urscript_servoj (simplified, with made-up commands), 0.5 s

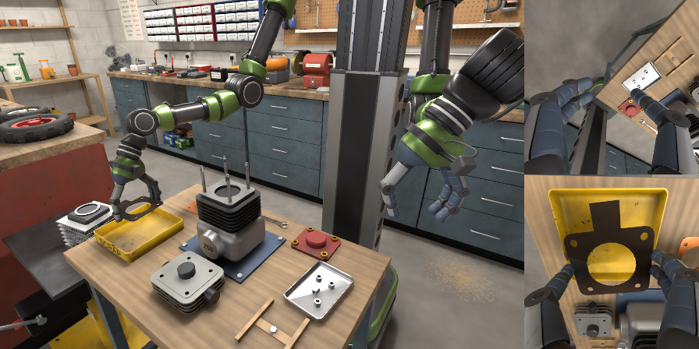R joints 15 24 66 17 -53 154, 667 -348 105, 0 0 -100, -99 -11 0, 107, tips 0 -62 146, 12 61 147, -12 61 147. L joints 22 15 107 41 -106 121, 538 333 266, 0 0 -100, 59 -81 0, 54, tips 0 36 146, 12 -35 146, -12 -34 146. Torso joints 709. Base. Camera 1027 395 549, -70 -56 -44, -61 79 -4
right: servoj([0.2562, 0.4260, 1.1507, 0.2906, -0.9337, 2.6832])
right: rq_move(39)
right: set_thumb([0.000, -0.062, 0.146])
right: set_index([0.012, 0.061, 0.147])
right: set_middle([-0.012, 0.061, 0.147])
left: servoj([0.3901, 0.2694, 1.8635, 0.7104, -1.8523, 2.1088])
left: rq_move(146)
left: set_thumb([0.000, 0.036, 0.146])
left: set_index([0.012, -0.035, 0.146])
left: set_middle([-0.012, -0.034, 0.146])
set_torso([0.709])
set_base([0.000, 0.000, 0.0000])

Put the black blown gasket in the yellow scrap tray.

right: servoj([0.2690, 0.4641, 1.0176, 0.2640, -0.8165, 2.7343])
right: rq_move(70)
right: set_thumb([0.000, -0.046, 0.148])
right: set_index([0.012, 0.047, 0.149])
right: set_middle([-0.012, 0.047, 0.149])
left: servoj([0.3902, 0.2684, 1.8650, 0.7100, -1.8522, 2.1082])
left: rq_move(147)
set_base([0.000, 0.000, 0.0001])
